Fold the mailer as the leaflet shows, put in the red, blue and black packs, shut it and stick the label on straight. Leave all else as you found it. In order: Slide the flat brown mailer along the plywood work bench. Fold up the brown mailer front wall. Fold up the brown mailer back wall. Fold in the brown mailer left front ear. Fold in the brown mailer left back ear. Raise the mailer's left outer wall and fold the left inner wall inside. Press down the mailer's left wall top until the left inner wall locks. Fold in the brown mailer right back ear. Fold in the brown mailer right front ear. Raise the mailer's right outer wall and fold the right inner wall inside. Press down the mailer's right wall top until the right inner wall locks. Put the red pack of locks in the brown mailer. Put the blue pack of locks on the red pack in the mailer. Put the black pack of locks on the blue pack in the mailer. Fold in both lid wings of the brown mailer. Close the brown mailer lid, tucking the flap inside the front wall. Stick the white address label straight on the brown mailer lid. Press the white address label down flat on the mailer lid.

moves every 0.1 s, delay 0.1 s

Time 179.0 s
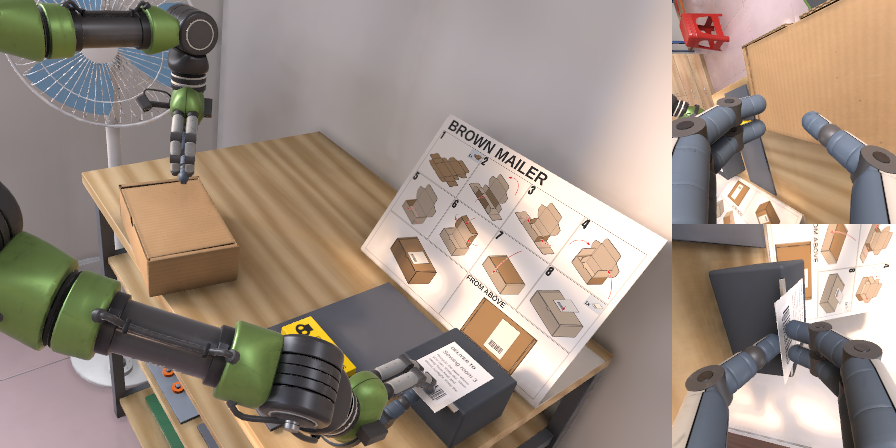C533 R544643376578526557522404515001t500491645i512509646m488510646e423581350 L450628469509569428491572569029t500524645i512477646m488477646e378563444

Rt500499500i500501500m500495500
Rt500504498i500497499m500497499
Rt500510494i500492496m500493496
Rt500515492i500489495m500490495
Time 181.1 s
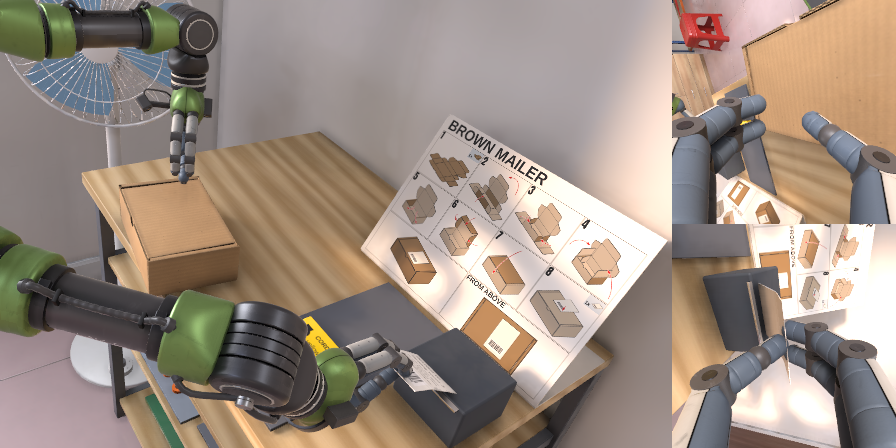C533 R532628371577528557523404516000t500495644i512507646m488507646e409579352 L450628469509569428491572569029t500524645i512477646m488477646e378563444

R481505575499496513500
R472505579497496513500
R466505577496497512500
R461503574494499510500
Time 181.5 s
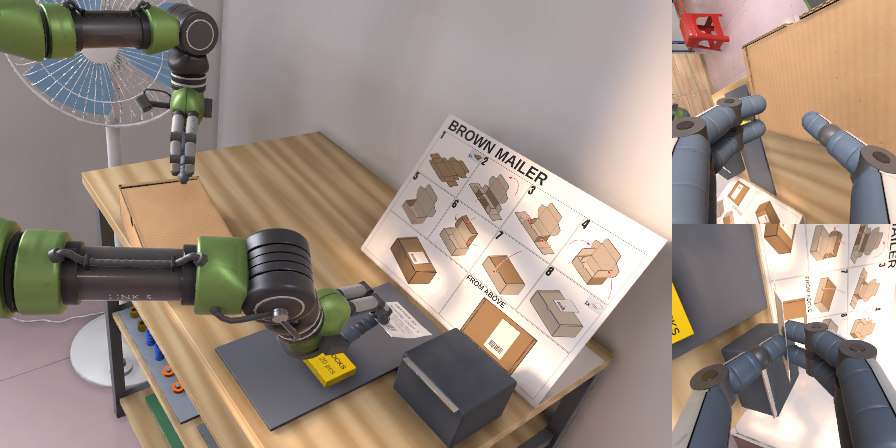C533 R527630396570540559537409519000t500495644i512507646m488507646e411580347 L450628469509569428491572569029t500524645i512477646m488477646e378563444

R458501572493500508500
R451499569492501505500
R445499564492502504500
R438498558493503502500t500509496i500488494m500488494
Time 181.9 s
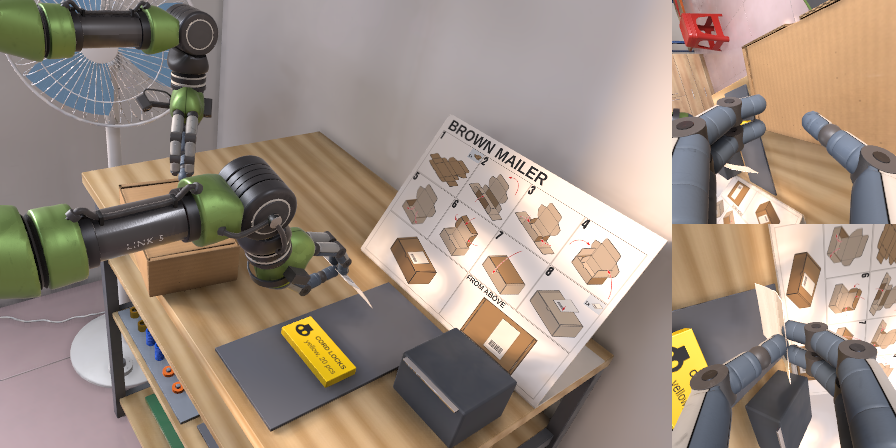C533 R513631421566552555545415526000t500495644i512507646m488507646e415580342 L450628469509569428491572569029t500524645i512477646m488477646e378563444

R434496553494504500500
R429494546495504497500
R425491539497505495500
R420488531499505492500
